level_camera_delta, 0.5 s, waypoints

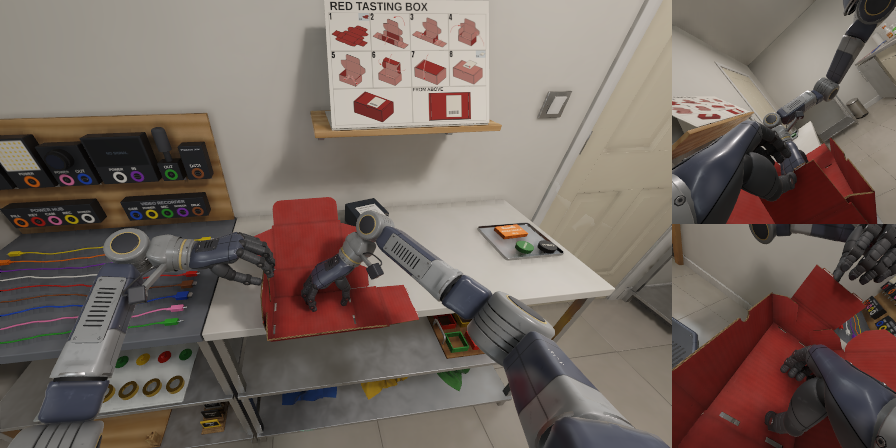R -19 561 436, 1 100 -7, -99 0 -16, 60, tips 16 8 124, 21 84 125, 4 83 124, -12 85 122, -28 87 109. L -153 410 389, 65 76 10, -75 65 -11, 21, tips 15 -29 124, 21 -65 125, 4 -65 126, -12 -66 122, -28 -68 109. Base. Head -7 36. Camera 1397, 0 58 81, 100 0 0

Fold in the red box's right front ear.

R510477499498500503499t499501501i500501500m500500502r500500500l500500500 L536481509489502541500t501500500i500500500m500500500r500500500l500500500
